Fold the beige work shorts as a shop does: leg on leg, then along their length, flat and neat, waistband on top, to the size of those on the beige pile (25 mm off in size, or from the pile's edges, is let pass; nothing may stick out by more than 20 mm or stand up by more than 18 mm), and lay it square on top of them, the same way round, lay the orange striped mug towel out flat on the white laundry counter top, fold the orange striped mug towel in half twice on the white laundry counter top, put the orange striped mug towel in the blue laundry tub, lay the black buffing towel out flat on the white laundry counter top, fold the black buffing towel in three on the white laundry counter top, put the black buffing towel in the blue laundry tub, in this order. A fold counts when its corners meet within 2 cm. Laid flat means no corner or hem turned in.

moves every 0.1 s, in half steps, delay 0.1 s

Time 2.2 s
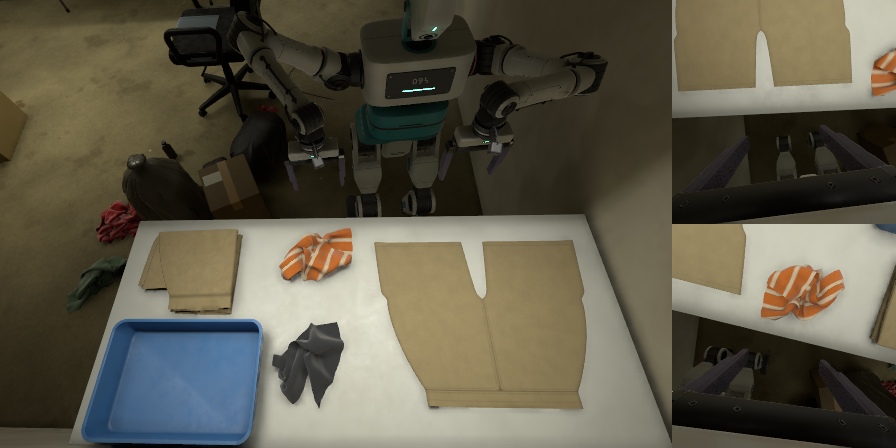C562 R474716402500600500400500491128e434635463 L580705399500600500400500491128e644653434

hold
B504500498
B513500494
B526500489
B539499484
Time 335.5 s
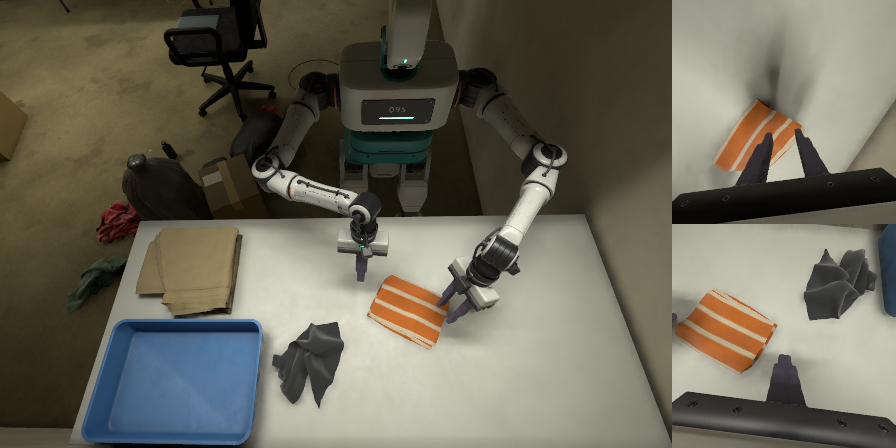C562 R503740335496595470401499511000e443690394 L561743310473593475535485408040e621682390

L570486543502476513503
L570488547504474515500
L566488548504476515504
L559492549505476516500
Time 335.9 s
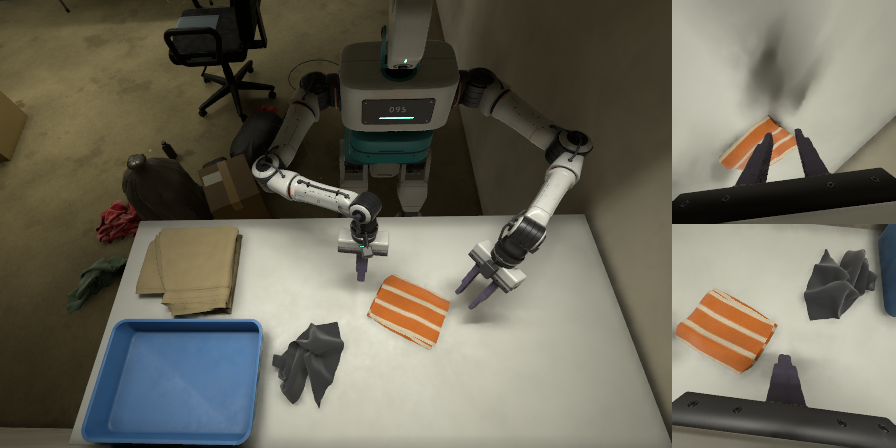C562 R504740335496595470401499511000e443690394 L577740320468590470554491416043e640683400

L553494548506476515500
L549496548506476515500
L547498552506476518500
L545498554506478518500
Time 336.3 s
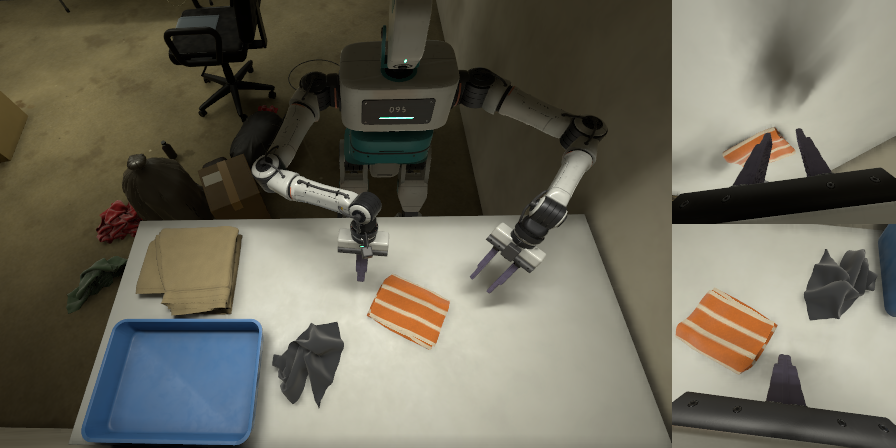C562 R504740335496595470401499511000e443690394 L587738329464587467568500426044e654684413

L544496552506478518503
R506500495500502497500 L541496552506478518500
R514502489499504496500 L541498554506478518504
R522504483498506494500 L538498554506478518500
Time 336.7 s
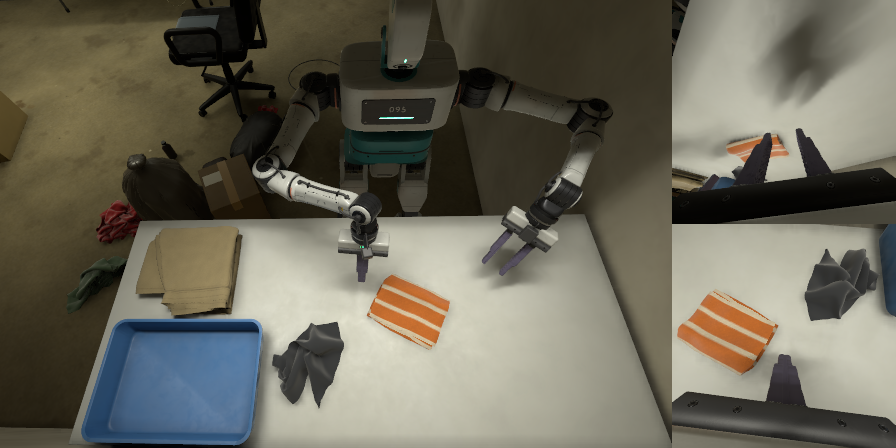C562 R504740335497595470401500512000e444690394 L597738341458583463579513440044e664685430

R527504480496508491500 L534498552506478518500
R530504477496510491500 L528498551506478518500
R530506477496508491500 L522498553506478518500
R530506477496508491500 L517498552506478518500
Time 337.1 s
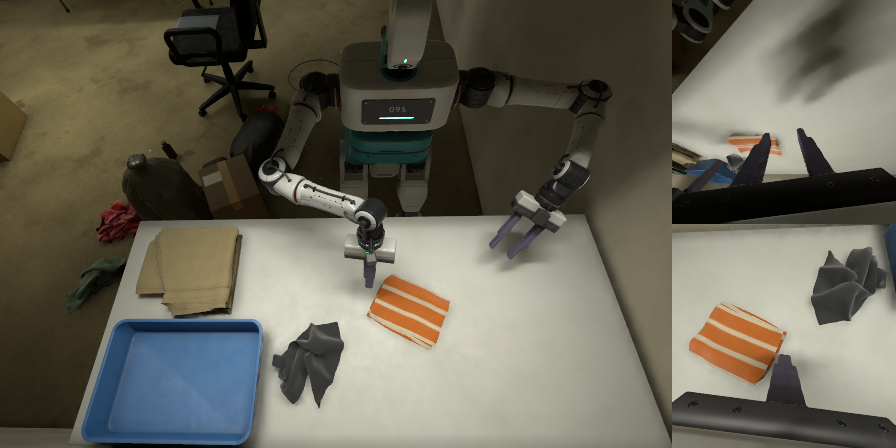C562 R511741330501595468402507518000e448692392 L606737354454578458586528457048e670685448

R529506478497510490500 L511498552506478518503
R532506479497508490500 L503498550506480521500
R532508479496508491500 L498502551505482524504e500498570
R530508477496508491500 L497506552505484524500e493500568
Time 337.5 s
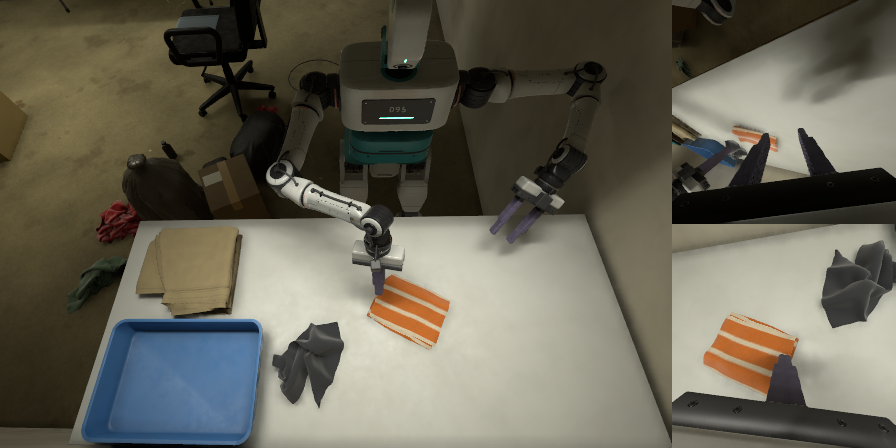C562 R517743325506594465404515525000e453693391 L608737366450573453586543473052e671683464

R530506480496508491500 L494506552505486524500e490498567
R532506479496510491500 L494510552506486525500
R533508480498510491500 L493514550506484525500
R534508479498508491500 L493516550505484524500
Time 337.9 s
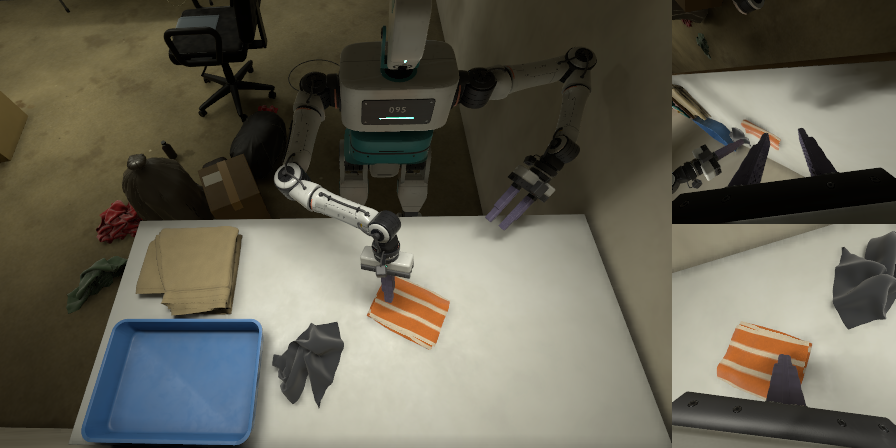C562 R524744320509592462407522531000e458695390 L607739377442564450579560486052e669682480

R537506480498510491500 L490518550505484524503
R537506480498510491500 L489520548505484524500
R537508480498510491500e533500498 L489522546504486525500
R537508480498510491500e532496499 L488522544504486525500
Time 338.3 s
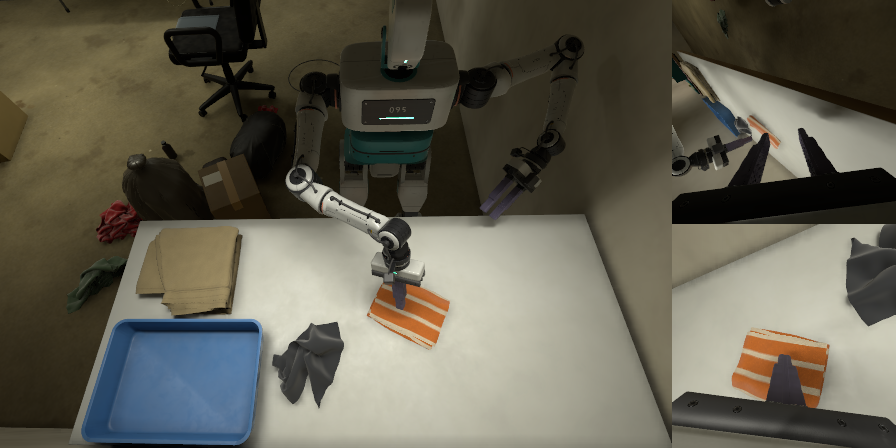C562 R532746315512591461412528538000e466696389 L605743388438555444568573498052e664681494

R537508480498508491500 L487522542506486525505
R536510481498508491500 L483522540505488526500e467534550
R534512482500510490500 L478524537502490526500e465544546
R531512482500510490500 L468526537500492527500
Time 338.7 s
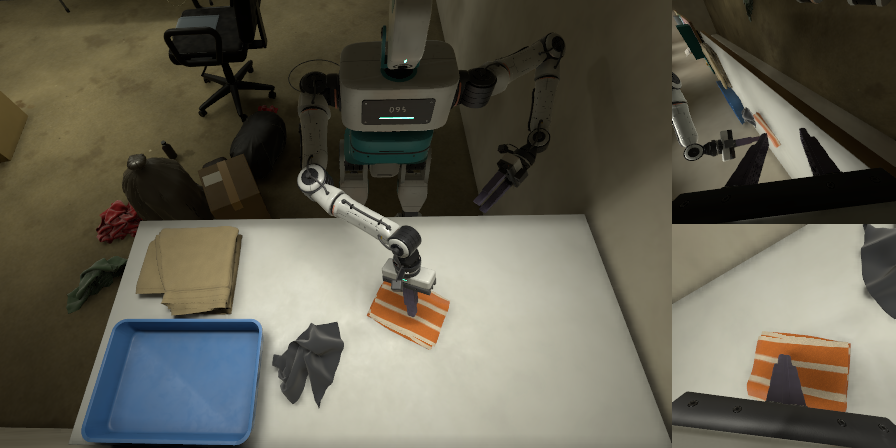C562 R540748311516590460417534544000e474696389 L601748397434544439551586506057e658687506

R525512484498510491500 L461526532502494526500e475534526
R514506492 L473516520502498516500e500500500
R503502498 L490506507501500504503e518474484
Le527462472
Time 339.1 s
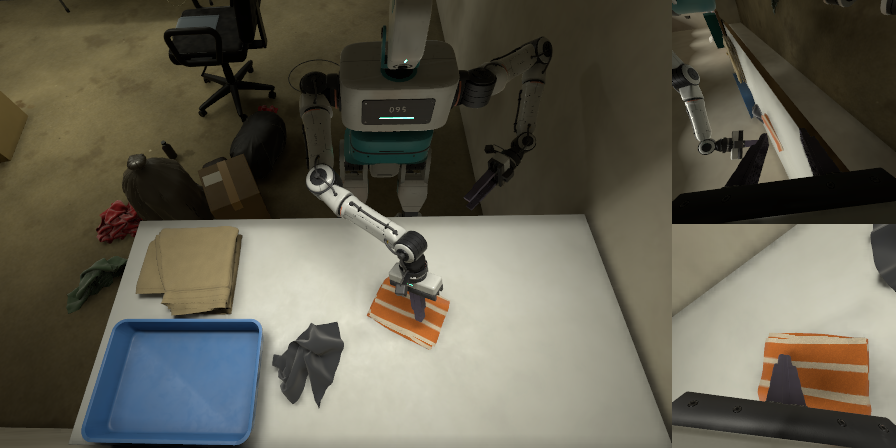C562 R545750308518589459421538548000e480696389 L595752403431534436537592508057e653694511

Le524466475
Le521470474
Le520472473
Re500500500 Le518472474
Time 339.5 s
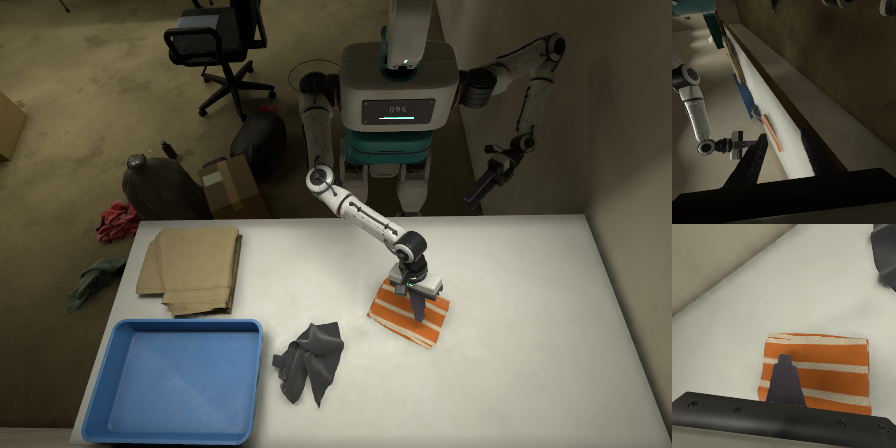C562 R545750308518589459421538548000e480697389 L595752403431534437538592509060e658686506

Le515474474
Le515474474
Le514476475
Le512478476
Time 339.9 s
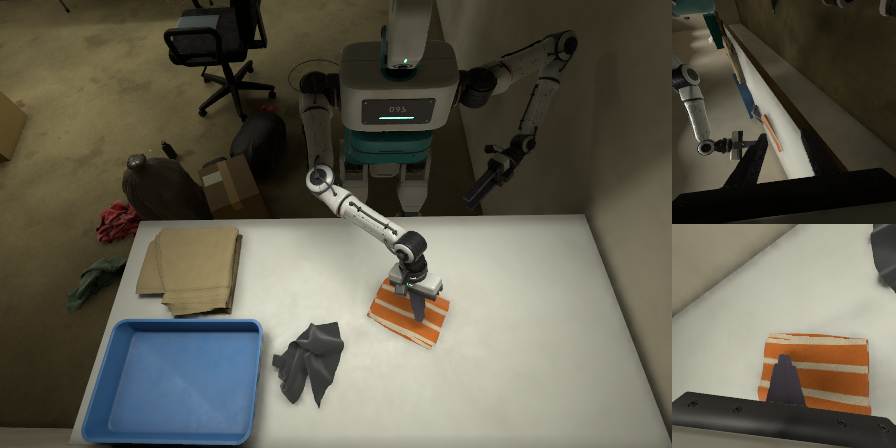C562 R545750308518589459421538548000e480697389 L595752403431534437538592509060e661680500

Le512476473
Le511478472
L500500500e510480473
Le510480473
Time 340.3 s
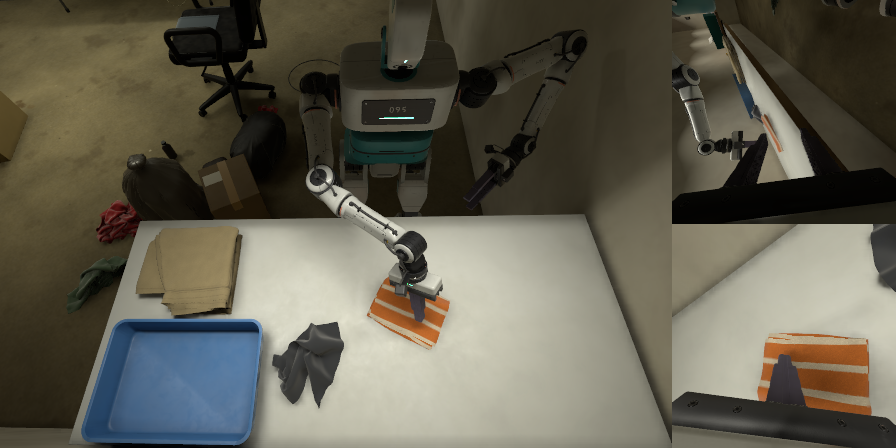C562 R545750308518589459421538548000e480697389 L595752403431534437538592508060e664675493

Le508482471
Le509480468
R500502500 Le508480467
Le508480467
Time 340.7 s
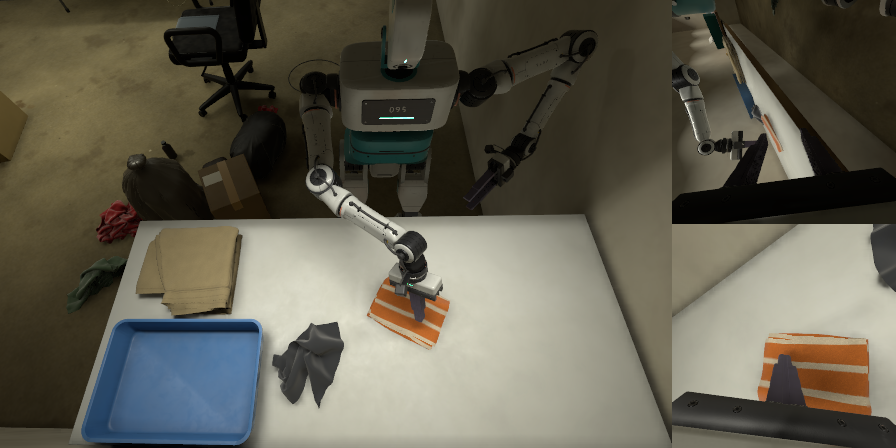C562 R545750308518589459421538548000e480697389 L595752403431534436538592508060e666671487

Le506482468
Le505484466
Le504484469
R505504496500502497500 L486508508500498507500e510502463
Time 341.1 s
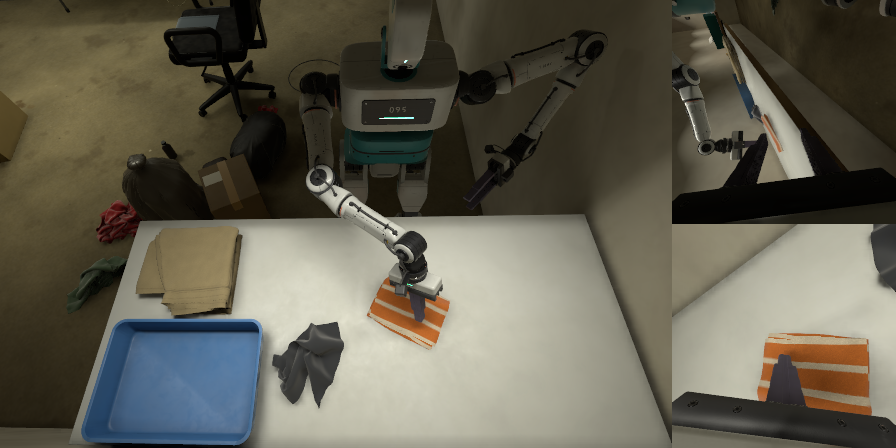C562 R545750308518589459421538548000e480697389 L595752403431534436538592508060e667667479

R510512490500506493500 L461522522500496520500e518542454
R513522488 L442534529500494527503
R513530488499502498500 L432536529499494528500
R507532490 L436534525501494524504
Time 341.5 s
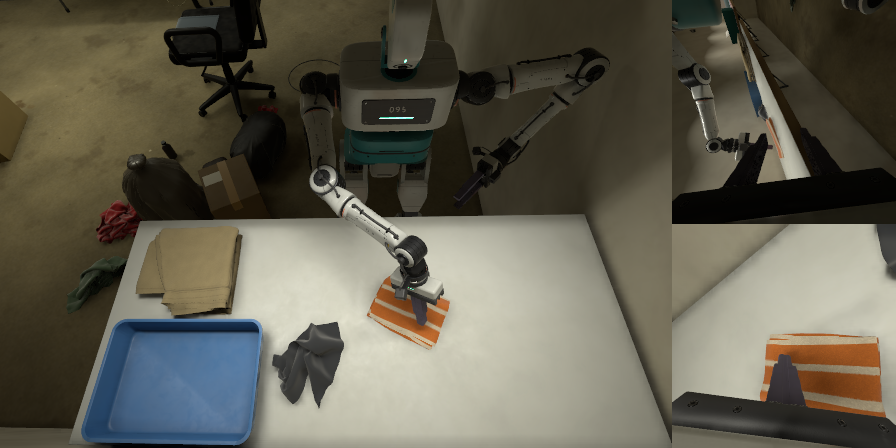C562 R546753306520589458423541550000e482698390 L587756407429525435525596509060e670675469

R504528492 L452528519502496519500
R501518494 L470518513501498512500
L486508505
hold
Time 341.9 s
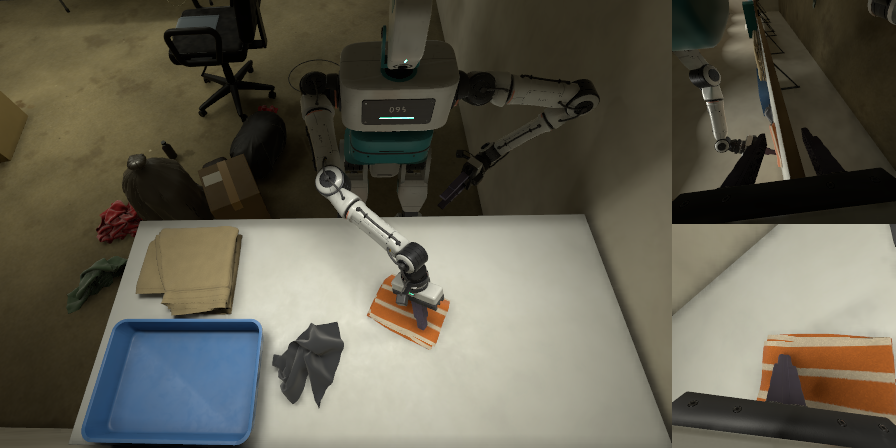C562 R547759304519588458424541550000e486700390 L576762411428514432510599510064e670693457

hold
R498500501 L500500500500500500500
hold
hold
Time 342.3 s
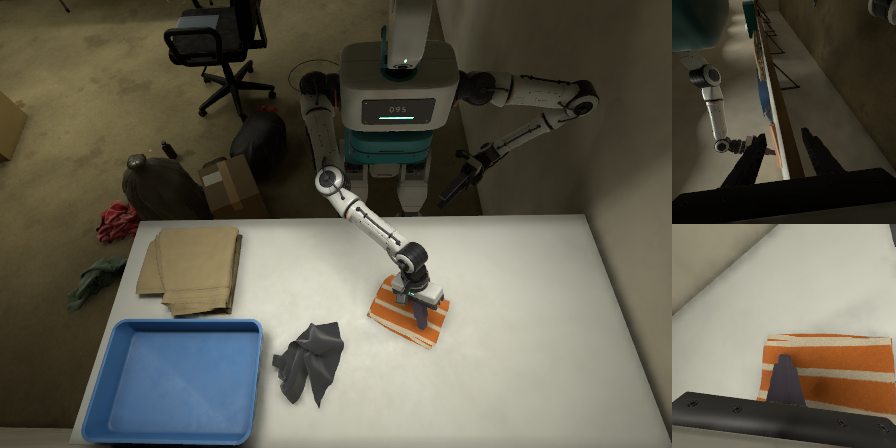C562 R547759305519588457424541550000e486700390 L576762411428514432510599510064e670693457

hold
R500502500
R500506500
R502508499
R502508499
R500508500
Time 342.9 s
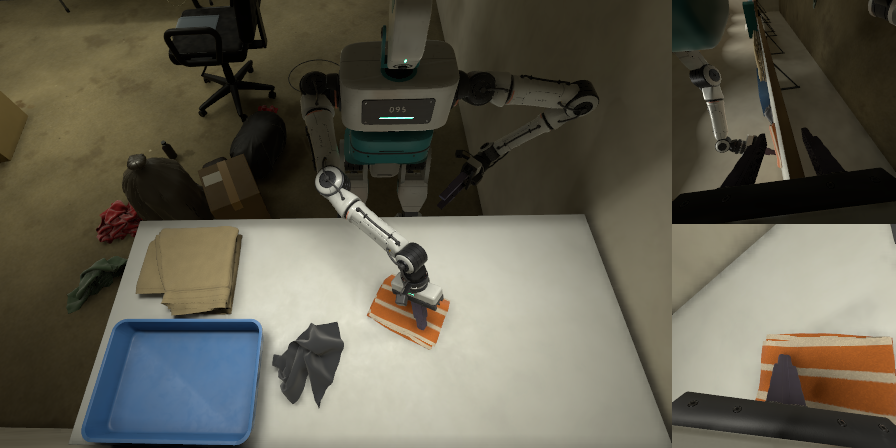C562 R547760305519588458424541550000e486700391 L576763411428514432510599510064e670693457

R500510500
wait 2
R504508502500498500500
R512508503500492503500
R522508506498486504500
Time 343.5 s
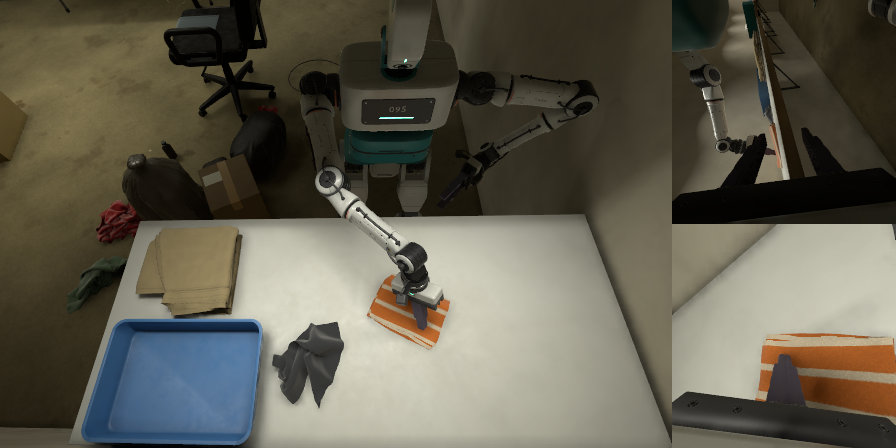C562 R548760305520588457423541549000e486701391 L576763411428514432510599510064e670693457

R533508510495480506500
R536510515494476509500
R539510518497474510500
R537510520497474510500 L502500499
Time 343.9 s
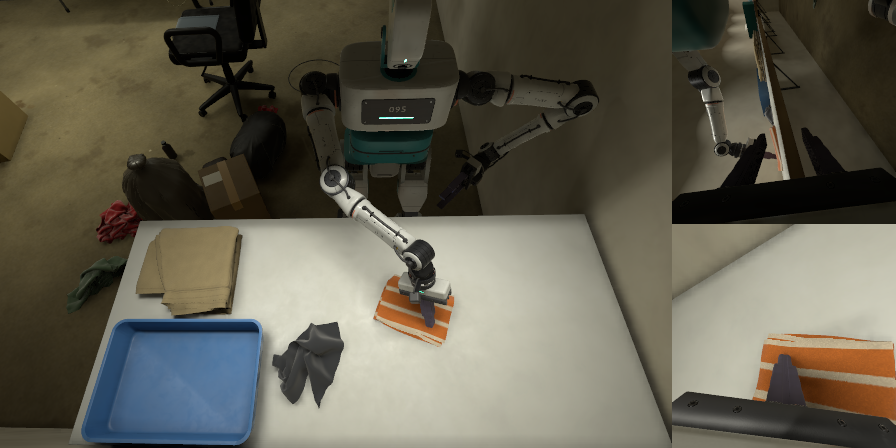C562 R554760307521588457414538534000e489700391 L576762411428514432510599510064e670693457

R534512522497474510500
R532514526497474510500
R530514527499476508500
R529514528500476510500
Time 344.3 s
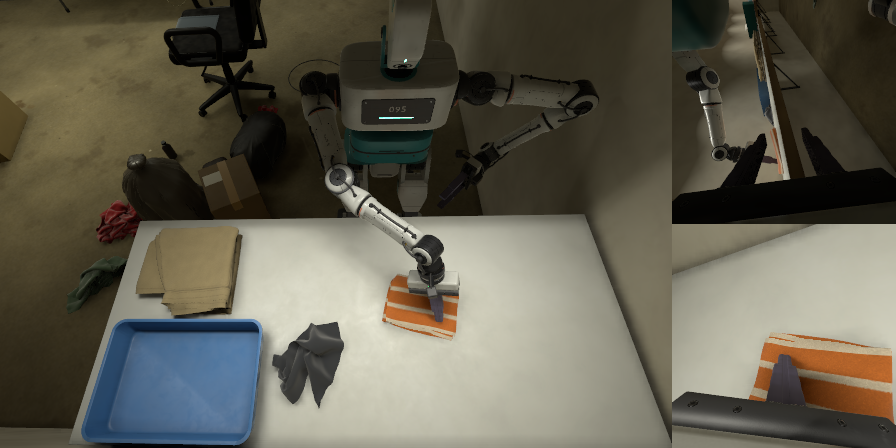C562 R561760311523588458407532516000e492700392 L576762411428514432510599510064e670693457

R528516531500474510500
R528516534500474510500
R524518535500474510500
R522518536503474510500
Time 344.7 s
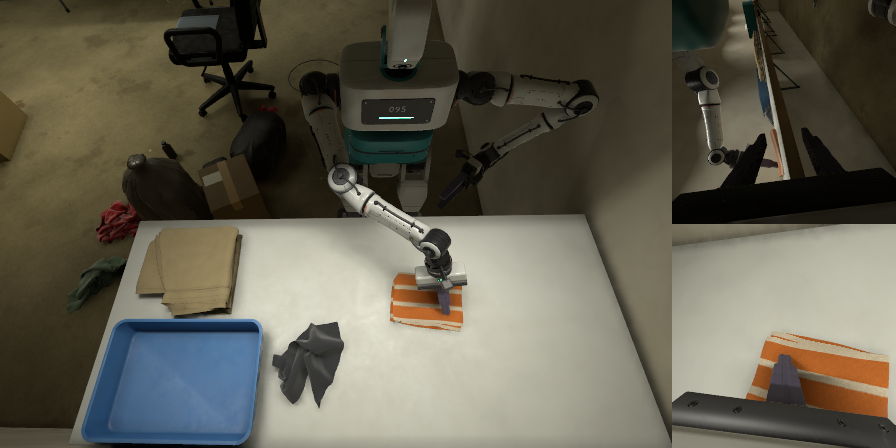C562 R567760316524589460403525497000e494700392 L576762411428514432510599510064e670693457

R519520536503474510500
R519520538503474510500
R517522540503476510500
R517522540503476510500
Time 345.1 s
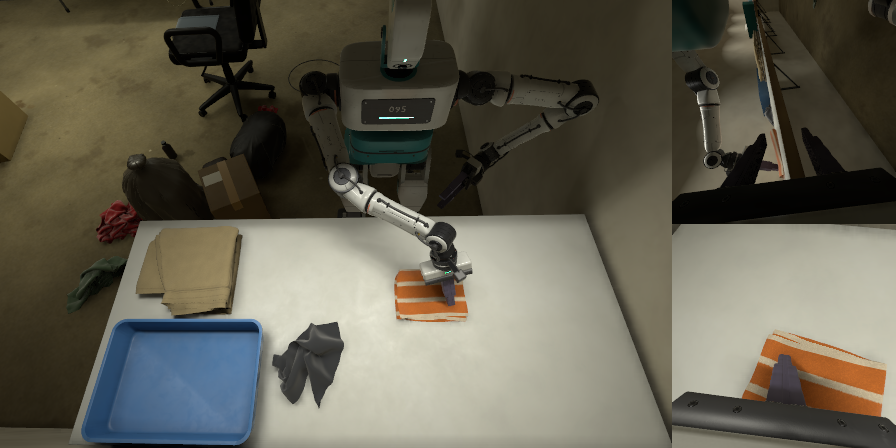C562 R571760323524590463404517479000e495700393 L576762411428514432510599510064e670693457

R516522541503474510500
R514522542506474511500
R512524543506474511500
R511524544506474511500
